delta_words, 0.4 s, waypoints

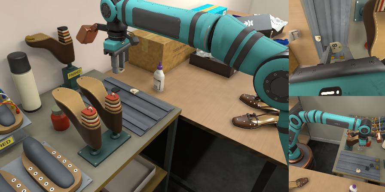R -87 420 790, 0 100 0, -46 0 -89, 35. Base. Camera 622, 2 57 82, 100 -3 0

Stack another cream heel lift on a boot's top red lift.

R left 1 up 31 near 74 ccw 43 close 8 B500500500
